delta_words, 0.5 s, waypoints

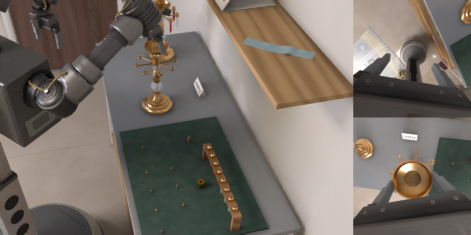R -72 983 1516, 21 97 14, 56 0 -83, 96. L -502 948 1487, 0 100 0, 82 0 -57, 110. Base. Camera 1312, 1 68 74, 100 -1 0

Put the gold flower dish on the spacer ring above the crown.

R left 1 down 17 close 10 L right 0 B500500500
